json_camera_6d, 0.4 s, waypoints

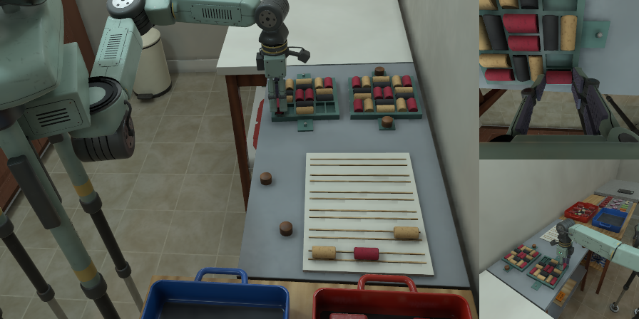R 103 -160 1285, 11 74 66, -8 67 -74, 44. Base. Camera 795, -11 -74 -66
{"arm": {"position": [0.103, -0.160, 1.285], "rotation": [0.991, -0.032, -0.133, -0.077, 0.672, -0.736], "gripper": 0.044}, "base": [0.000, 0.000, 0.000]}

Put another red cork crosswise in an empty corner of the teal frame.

{"arm": {"position": [0.104, -0.157, 1.289], "rotation": [0.991, -0.033, -0.133, -0.076, 0.672, -0.737], "gripper": 0.060}, "base": [0.000, 0.000, 0.000]}
